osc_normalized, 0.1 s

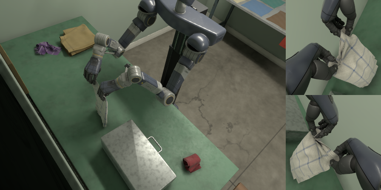R 601 -40 1112, 23 5 -97, 76 61 21, 0, tips 14 49 121, 20 58 126, 4 53 123, -13 50 122, -28 53 109. L 602 69 1098, 22 -5 -97, -77 61 -20, 0, tips 17 -47 121, 20 -58 126, 4 -55 125, -13 -50 122, -28 -53 109. Base. Camera 936 664 2041, -43 -40 -80, -77 63 10

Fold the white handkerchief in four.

[-0.037, -0.002, -0.033, 0.001, -0.015, -0.001, 1.00, 0.000, 0.000, 0.000, 0.000, 0.000, 0.000, 0.000, 0.000, 0.000, 0.000, 0.000, 0.000, 0.000, 0.000, 0.000, -0.032, 0.000, -0.034, -0.004, -0.011, 0.000, 0.99, 0.000, 0.000, 0.000, 0.000, 0.000, 0.000, 0.000, 0.000, 0.000, 0.000, 0.000, 0.000, 0.000, 0.000, 0.000, 0.000, 0.000, 0.000]
